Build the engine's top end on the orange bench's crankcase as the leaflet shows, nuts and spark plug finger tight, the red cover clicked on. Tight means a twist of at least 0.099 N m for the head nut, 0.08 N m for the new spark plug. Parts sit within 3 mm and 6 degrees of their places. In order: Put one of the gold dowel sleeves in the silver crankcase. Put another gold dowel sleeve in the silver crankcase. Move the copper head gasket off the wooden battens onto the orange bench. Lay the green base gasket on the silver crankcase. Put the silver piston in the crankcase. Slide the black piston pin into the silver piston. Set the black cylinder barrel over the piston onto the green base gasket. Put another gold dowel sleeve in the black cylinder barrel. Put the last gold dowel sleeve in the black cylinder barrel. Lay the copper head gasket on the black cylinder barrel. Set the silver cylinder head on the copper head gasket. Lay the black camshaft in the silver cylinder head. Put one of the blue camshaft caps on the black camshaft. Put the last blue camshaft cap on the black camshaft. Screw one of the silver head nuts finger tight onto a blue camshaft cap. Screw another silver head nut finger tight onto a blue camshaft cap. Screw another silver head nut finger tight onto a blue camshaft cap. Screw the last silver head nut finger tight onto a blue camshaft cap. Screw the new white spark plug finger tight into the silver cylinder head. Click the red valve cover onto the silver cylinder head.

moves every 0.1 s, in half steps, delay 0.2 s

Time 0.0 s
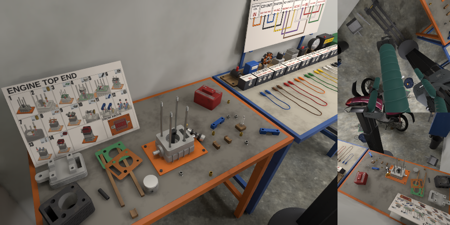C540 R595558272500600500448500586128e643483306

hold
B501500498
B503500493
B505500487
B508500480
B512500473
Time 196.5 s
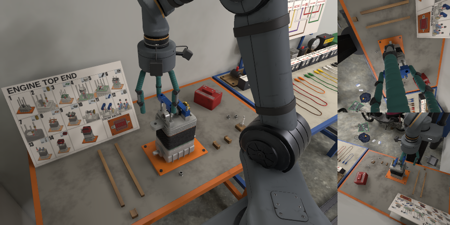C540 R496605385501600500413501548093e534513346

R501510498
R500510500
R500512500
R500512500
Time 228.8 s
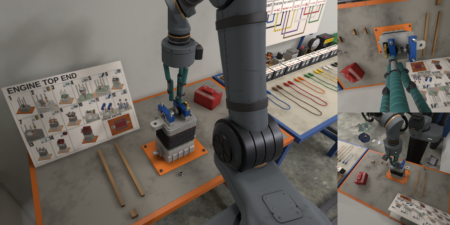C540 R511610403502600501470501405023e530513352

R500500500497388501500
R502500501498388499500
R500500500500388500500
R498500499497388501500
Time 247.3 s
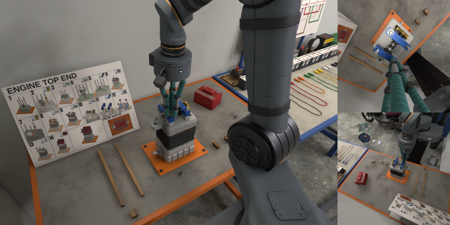C540 R506609382500600500596500528012e537509341

R497500501502610501500
R497500501501612498500
R497500501501612498500
R497500501503612499500
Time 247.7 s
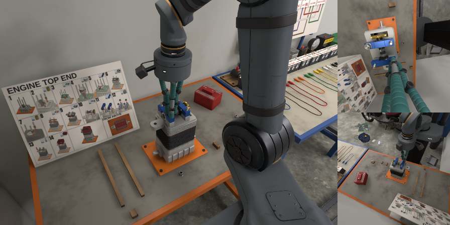C540 R506609382500600500586500448012e536508340

R497500501502612501500
R497500501502610501500
R497500501503610499500
R497500501503612499500e490500494
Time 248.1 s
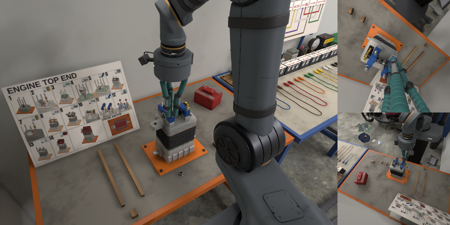C540 R506609382500600500529500404012e533508338

R497500501503612499500
R497500501502604501500
R497500501502564501500
R497500501500524500500
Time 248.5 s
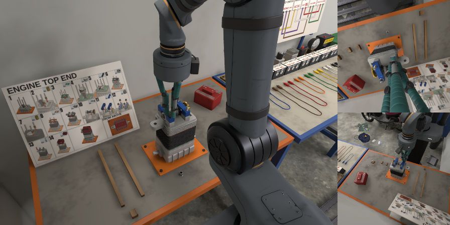C540 R506609382501600500441501420012e530507337

R497500501500504500500
hold
R497500501500498500514
R497500501500498500511
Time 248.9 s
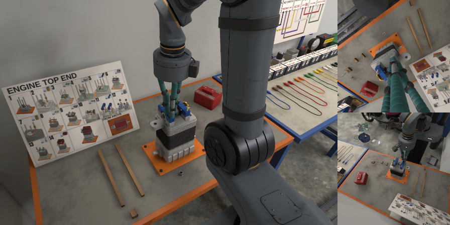C540 R506609382501600500426501433012e529507336

hold
hold
R500500500500492500500
R500500500500452500500
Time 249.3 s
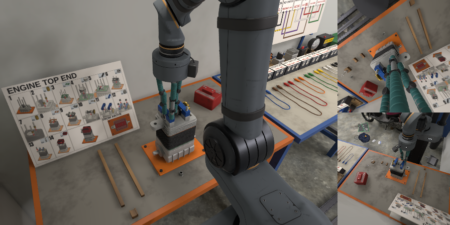C540 R505609382501600500426501433023e529507336

R500500500500408500500
R502500501500386500500
R502500501498384499500
R500500500497384501500
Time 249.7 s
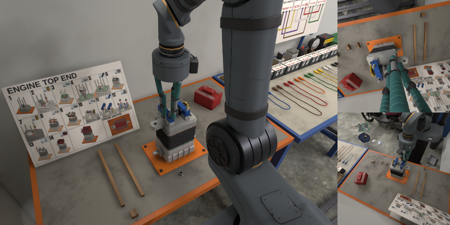C540 R505609382501600501454501411023e530507336

R498500499497384501500
R500500500499384502500
R500500500499382502500
R500500500497382501500
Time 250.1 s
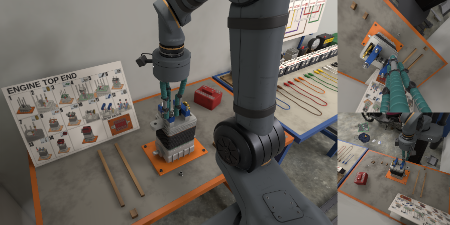C540 R505609382501600500548500412023e533508338

R500500500498384499500
R500500500498384499500
R500500500497384501500
R500500500497384501500
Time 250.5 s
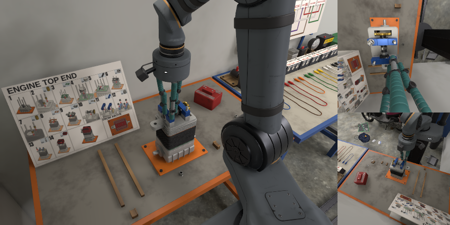C540 R505610382501600500598499481023e535508340

R500500500499384502500
R500500500500384500500
R501500498498384499500
R500500500498384499500
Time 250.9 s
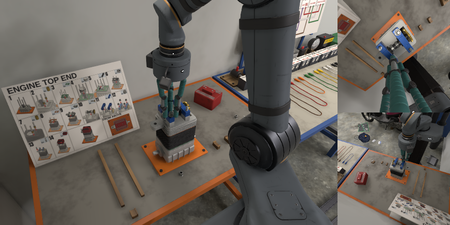C540 R505609382501600500584499554023e537509341

R500500500497384501500
R500500500497384501500
R500500500498384499500
R500500500500382500500
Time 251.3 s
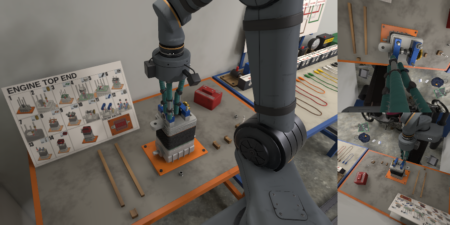C540 R506609382501600500502500600023e539509342

R500500500500382500500
R502500501498384499500
R500500500498392499500
R500500500498432499500
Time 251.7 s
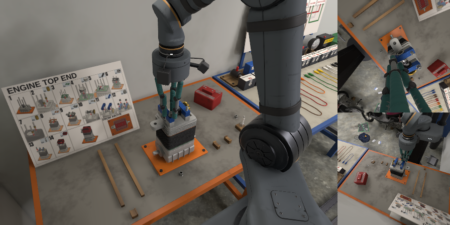C540 R506609382501600501425501566023e540510342

R500500500500474500500
hold
hold
hold
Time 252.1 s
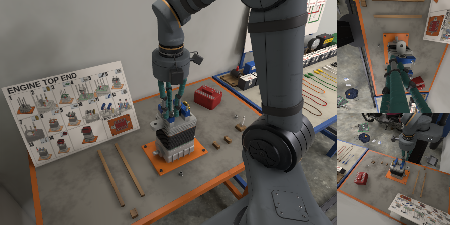C540 R506609382502600501404501529023e540510343

hold
R500500500500502500477
hold
hold
hold
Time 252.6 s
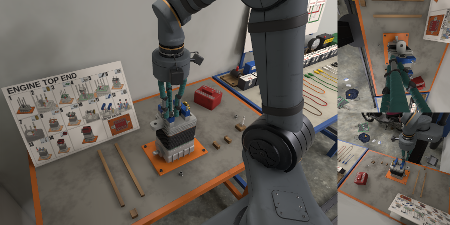C540 R506609382502600501405501530022e540510343

hold
hold
hold
hold
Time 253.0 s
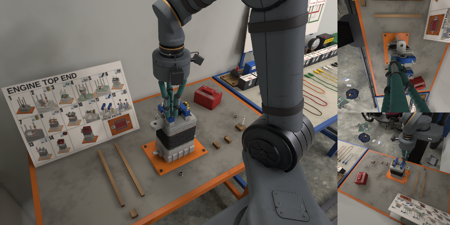C540 R506609382502600500405502530012e540510343

hold
hold
R497500501500548500500
R497500501502596501500e502502501
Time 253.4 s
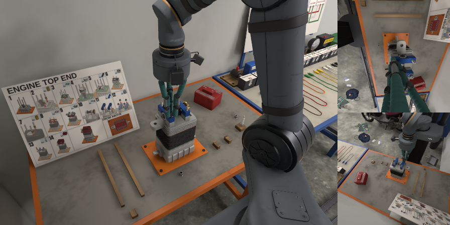C540 R506610382502600500405502530012e540510343

R497500501502614501500
R497500501504616502500
R497500501504618502500
R497500501504616502500
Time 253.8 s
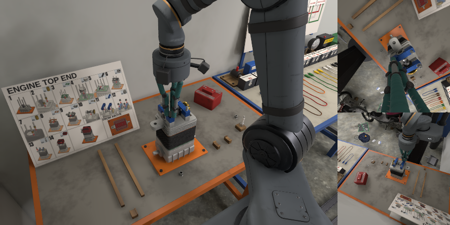C540 R506610382502600500444501583012e540510343

R497500501502616501500
R497500501502618501500
R497500501504618502500
R497500501504616502500
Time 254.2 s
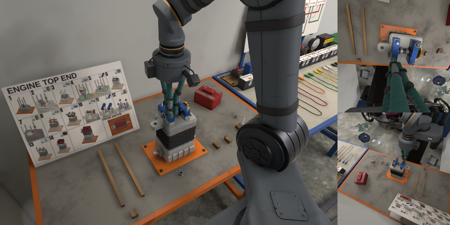C540 R506610382502600500527499596012e539509342

R497500501503616499500
R497500501503616499500
R497500501504616502500
R497500501504618502500
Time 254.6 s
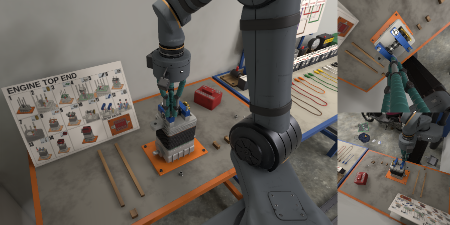C540 R506610382502600500591498541012e537509341

R497500501504618500500
R497500501503616499500
R497500501503616499500e495498496
R497500501504618500500
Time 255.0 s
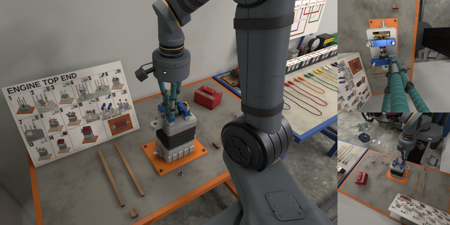C540 R506610382502600500594498466012e535508340

R497500501504616502500
R497500501504616502500
R497500501503616499500
R497500501503616499500
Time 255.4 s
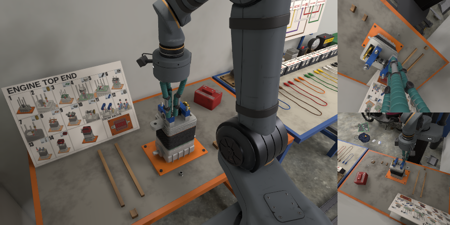C540 R506610382502600500525500403012e533508339

R497500501503616499500
R497500501503610499500
R497500501503570499500
hold
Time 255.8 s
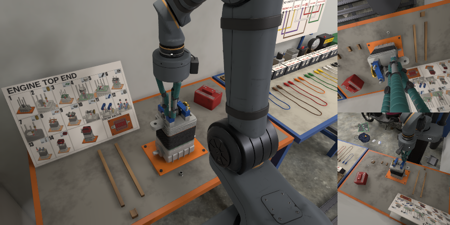C540 R506610382502600499442501418012e530508337

hold
hold
R497500501500500500514
R497500501500500500511
hold
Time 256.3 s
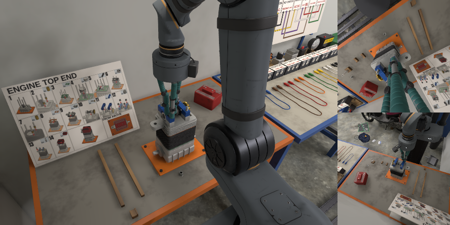C540 R506610382502600500427501432012e529508337

R500500500500498500500
R501500498
hold
R500500500500474500500
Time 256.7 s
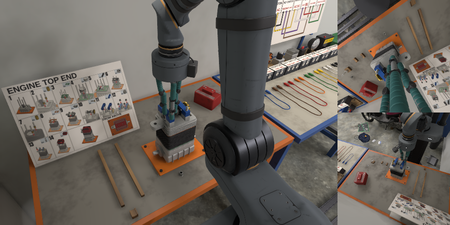C540 R505610382502600500427501432023e528508337

R500500500499428502500
R502500501497394501500
R502500501497384501500
R500500500497384501500
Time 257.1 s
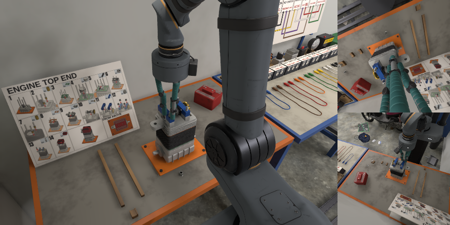C540 R505610382502600500446501416023e529508337

R498500499497384501500e519502512
R500500500497384501500
R502500501497384501500
R500500500497384501500
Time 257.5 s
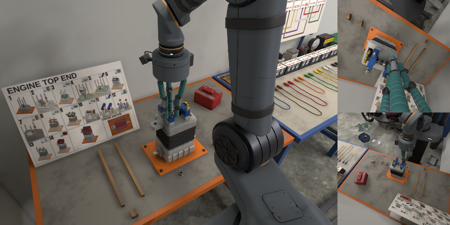C540 R505610382502600500529499404023e533508339

R498500499497384501500
R500500500496384500500
R502500501496382500500
R500500500497384501500
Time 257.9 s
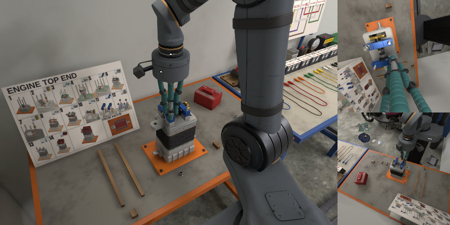C540 R506610382502600500587498451023e535508340

R500500500497384501500
R500500500497384501500
R500500500496384500500
R500500500496384500500
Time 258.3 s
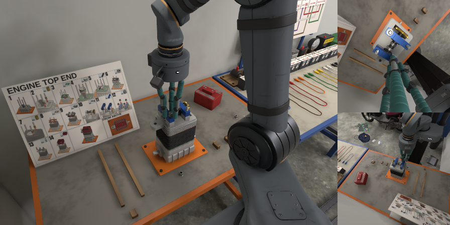C540 R506610382503600499589498545023e536509342

R500500500497382501500
R500500500497384501500
R500500500497384501500
R500500500497384501500
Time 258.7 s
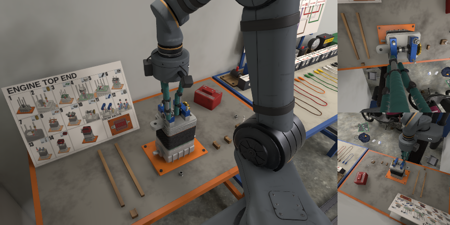C540 R506610382503600500523500597023e538510342

R500500500497384501500
R500500500497384501500
R500500500498382499500
R500500500498408499500
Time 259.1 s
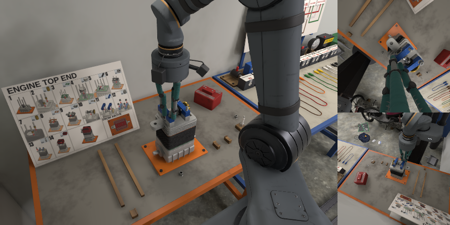C540 R506610382502600500449501586023e539510343

R500500500498456499500
hold
hold
hold
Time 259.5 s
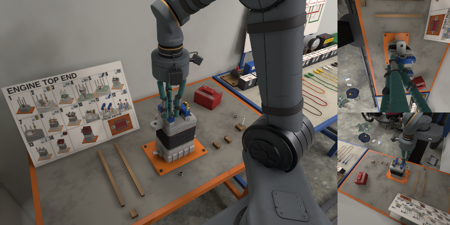C540 R506610382503600500404502529023e540510343

hold
hold
hold
R501500498
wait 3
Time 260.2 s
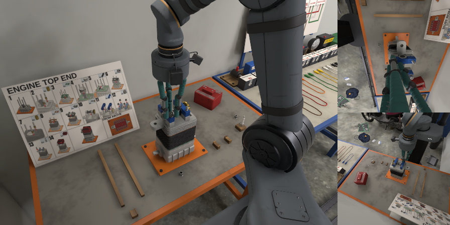C540 R506610382503600500404503530023e540510343

R500500500500500500477
hold
hold
hold
R500500500
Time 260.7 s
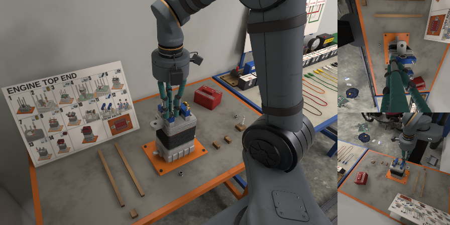C540 R506610382503600500405502530017e540510343

hold
hold
hold
hold
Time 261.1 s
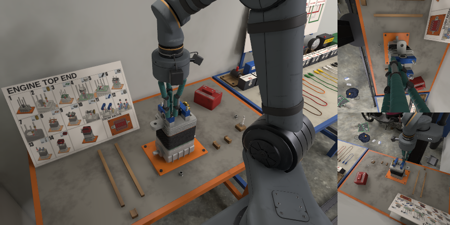C540 R506610382503600500404502530012e540510343

hold
R500500500502548501500
R500500500502596501500
R498500499503614499500
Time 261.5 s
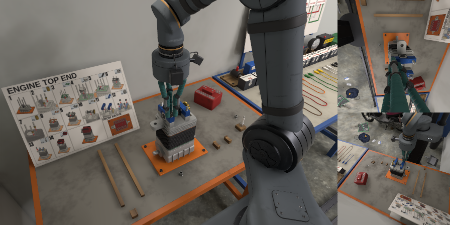C540 R506610382503600500404502530012e540510343

R498500499503616499500
R500500500504616500500e500500500
R500500500504616500500
R500500500504618500500
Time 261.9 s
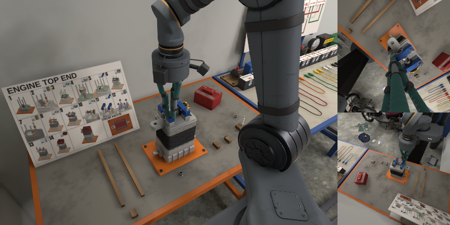C540 R506610382503600500453501588012e539510342

R500500500502618501500
R500500500503616499500
R498500499504616500500
R498500499504616500500
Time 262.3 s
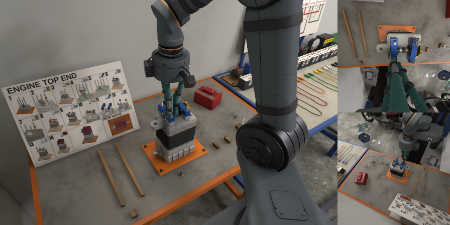C540 R506610382503600500538499593012e538509342

R500500500504616500500
R500500500503616499500
R500500500503616499500
R498500499504618500500
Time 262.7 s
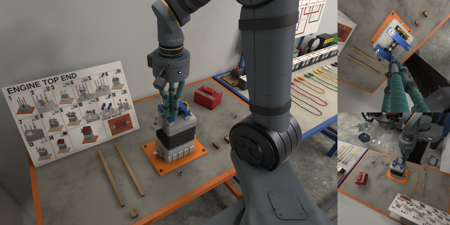C540 R506610382502600500591498541012e537509341

R498500499505618498500
R498500499503616497500
R500500500503616499500
R500500500504616500500e494500493
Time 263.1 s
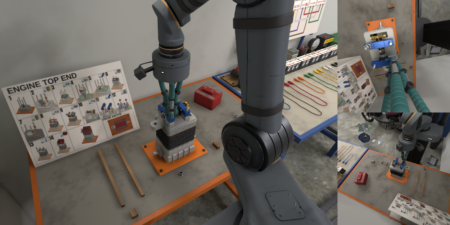C540 R506610382502600500585498447012e534508340

R498500499504616500500
R498500499504616500500
R498500499503616499500
R498500499503618499500
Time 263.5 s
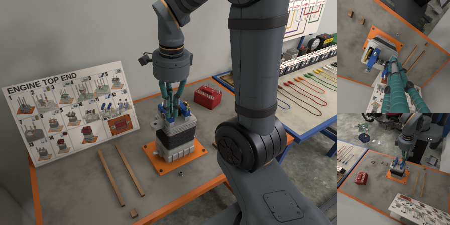C540 R506610382502600500514499401012e533508339

R498500499503610499500
R498500499503568499500
R498500499501524498500
hold
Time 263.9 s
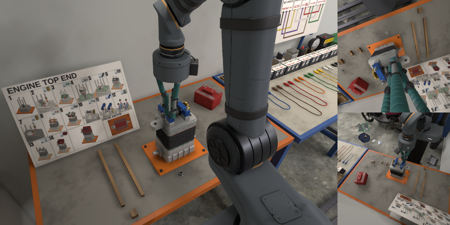C540 R506610382502600500435501424012e529508337

hold
R498500499500500500514
R498500499500500500511
hold
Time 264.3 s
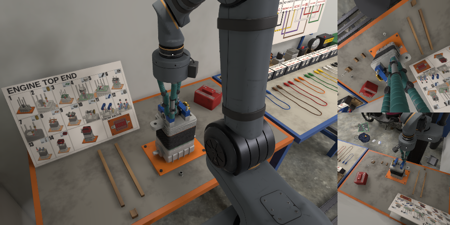C540 R506610382502600500427502432012e529508337

hold
R502500501500492500500
R502500501498452499500
R500500500498412499500
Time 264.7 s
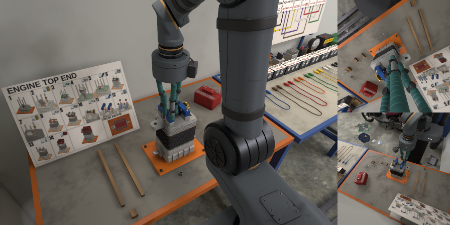C540 R506610382502600500427502432023e529508337

R500500500497392501500e520500510
R500500500497388501500
R502500501497388501500
R500500500497388501500
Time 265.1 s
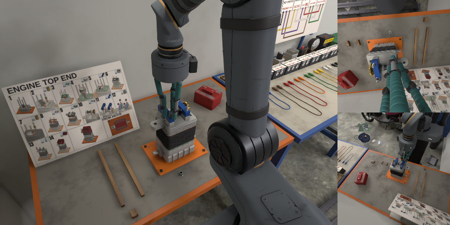C540 R506610382503600500473501404023e531508338

R500500500497388501500
R500500500496388500500
R500500500496388500500
R500500500497390501500
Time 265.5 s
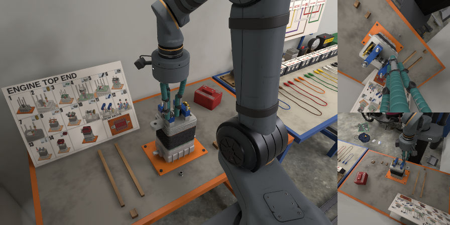C540 R506610382502600500554499416023e534508339

R500500500497390501500
R500500500497388501500
R500500500496388500500
R500500500496388500500
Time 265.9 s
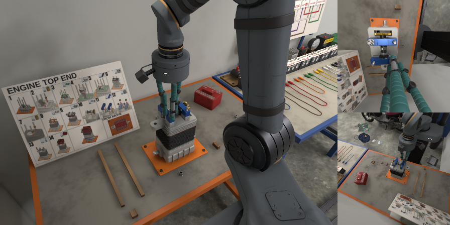C540 R506610382502600500596498473023e535508340

R500500500497388501500
R500500500497388501500
R500500500496388500500
R500500500496388500500
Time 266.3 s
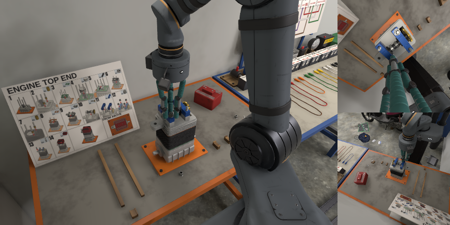C540 R506610382502600500584498553023e537509341

R502500501497388501500
R500500500497396501500
R500500500498436499500
R499500502500476500500
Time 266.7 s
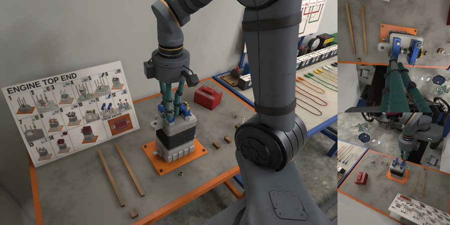C540 R506610382502600500506500600023e538510342

hold
R501500498
R501500498500502500477
hold
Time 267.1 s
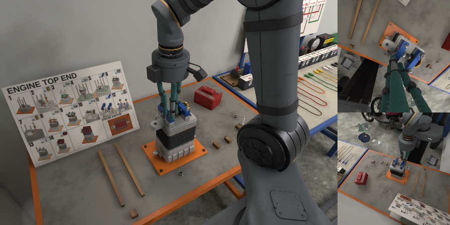C540 R506610382502600500477501597023e539510343

hold
hold
hold
hold
